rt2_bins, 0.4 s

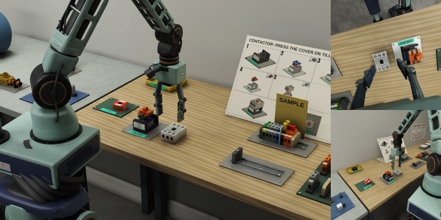R 407 -175 873, 0 0 -100, 13 99 0, 74. Base. Camera -1058 -928 1713, 79 42 -45, 46 -89 -2

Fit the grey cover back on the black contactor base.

0 126 118 108 128 128 128 119 128 128 128
